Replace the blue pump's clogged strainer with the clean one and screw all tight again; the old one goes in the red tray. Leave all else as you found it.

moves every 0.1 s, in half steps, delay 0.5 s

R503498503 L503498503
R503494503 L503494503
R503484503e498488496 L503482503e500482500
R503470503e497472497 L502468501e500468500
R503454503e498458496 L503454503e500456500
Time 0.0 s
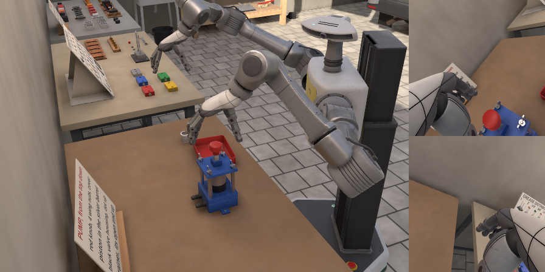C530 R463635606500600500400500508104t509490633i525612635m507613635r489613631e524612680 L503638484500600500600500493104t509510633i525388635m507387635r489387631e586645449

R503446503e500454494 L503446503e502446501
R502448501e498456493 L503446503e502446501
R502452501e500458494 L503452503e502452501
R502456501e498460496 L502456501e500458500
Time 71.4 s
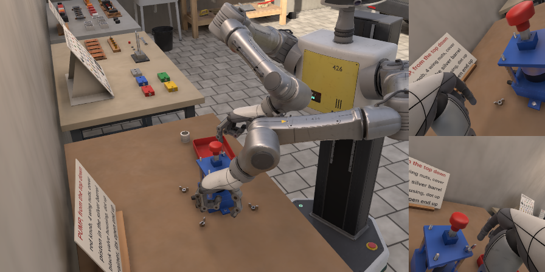C530 R515654497472596497412476540041t512511630i516591631m507547580r489544571e517582560 L505671447499600500598500480042t512489630i516409632m507453580r489457571e615608453

L593464480500468497500
L588468480500470497500e579482512
L581470482500474500500e569484514
L564474486500478500500
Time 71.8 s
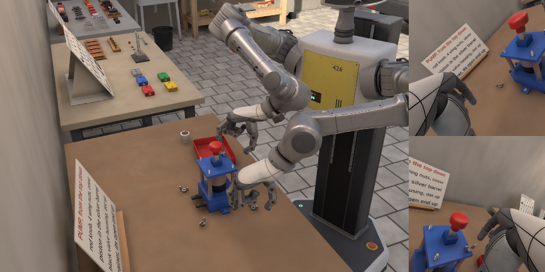C530 R515654497472596497412476540041t512511630i516591631m507547580r489544571e517583560 L525664442499600500600501503042t512489630i516409632m507453580r489457571e638598450

L545482491500486497500
L524490497500492497500
hold
L500498503
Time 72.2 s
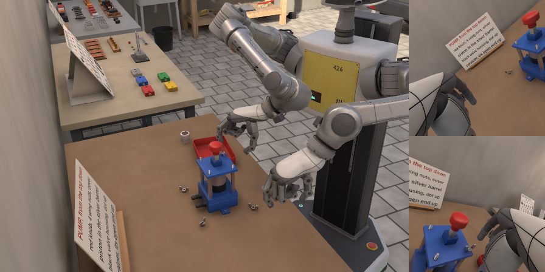C530 R515654497472596497412476540041t512511630i516591631m507547580r489544571e517583560 L545657437500600500597500526042t512489630i516409632m507453580r489457571e658594452

L500498503
hold
R510504501e509502492
R527512499e527496484
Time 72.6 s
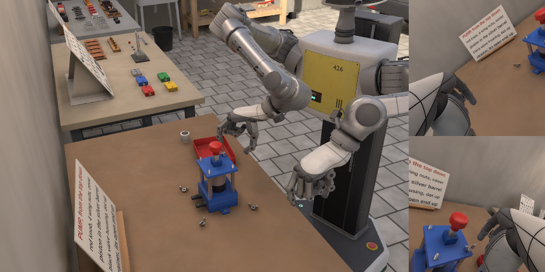C530 R515654497472596497412476540041t512511630i516591631m507547580r489544571e517583560 L556653434500600500593500537042t512489630i516409632m507453580r489457571e668592454

R531524497e534496479
R517536499e528500479
R500532503e519500487
R492516509e510496498
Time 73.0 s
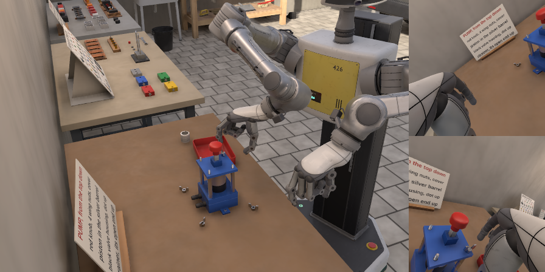C530 R515654497472596497412476540041t512511630i516591631m507547580r489544571e517583560 L556653434500600500593500537042t512489630i516409632m507453580r489457571e668592454

R488502511e505492504
R486496507e503490503
R487496502e502494501
R486498498e498504499
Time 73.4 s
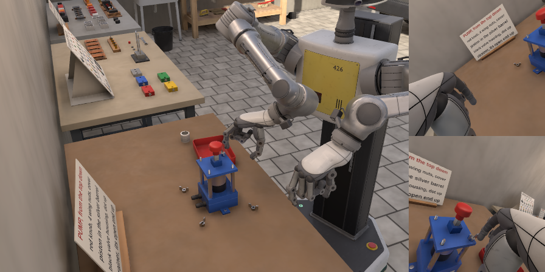C530 R520660496472596497412475540041t512511630i516591631m507547580r489544571e523581557 L556653434500600500593500537042t512489630i516409632m507453580r489457571e668592454

R484498494e497508497
R484498491i501504500e498508496
R486500488
R490502487i503504501
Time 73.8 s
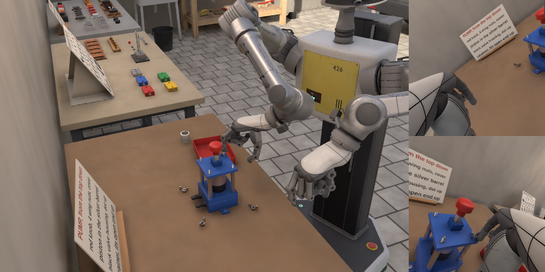C530 R517662497472596497412476540040t512511630i516589631m507547580r489544571e525579557 L556653434500600500593500537042t512489630i516409632m507453580r489457571e668592454

R494502485
R500500484i503499501
R506498487i502497500
R511496491i502496500
